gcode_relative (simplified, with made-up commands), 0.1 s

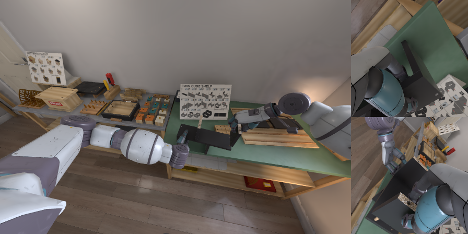R 578 -246 264, 18 0 -98, 12 99 2, 9, tips 21 41 153, 30 71 154, 6 70 155. L 606 24 125, 98 -18 0, 0 0 100, 10, tips 22 -40 153, 29 -71 155, 6 -71 153. Base. Camera 130 14 755, 70 12 -71, 17 -99 0

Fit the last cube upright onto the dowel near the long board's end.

T1 G91 G1 X-0.1 Y-0.3 Z-1.7 A0.0 B0.0 C0.0 S0.0
T2 G91 G1 X0.0 Y0.0 Z0.0 A0.0 B0.0 C0.0 S0.0
